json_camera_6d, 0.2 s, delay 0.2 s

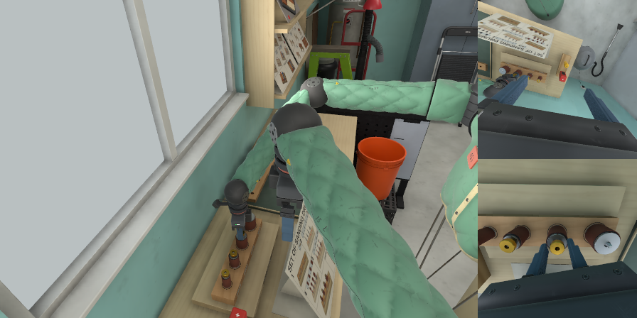R 8 281 1158, 8 80 59, 7 -59 80, 37. L 111 115 637, 7 81 59, -26 58 -77, 110. Base. Camera 1058, -6 -80 -59
{"right": {"position": [0.008, 0.281, 1.158], "rotation": [-0.994, 0.018, 0.103, 0.073, -0.594, 0.801], "gripper": 0.037}, "left": {"position": [0.111, 0.115, 0.637], "rotation": [0.964, 0.101, -0.247, -0.258, 0.584, -0.770], "gripper": 0.110}, "base": [0.000, 0.000, 0.000]}

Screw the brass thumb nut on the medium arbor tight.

{"right": {"position": [0.008, 0.281, 1.158], "rotation": [-0.706, 0.459, -0.539, -0.705, -0.381, 0.598], "gripper": 0.037}, "left": {"position": [0.111, 0.115, 0.637], "rotation": [0.964, 0.101, -0.247, -0.258, 0.584, -0.769], "gripper": 0.110}, "base": [0.000, 0.000, 0.000]}
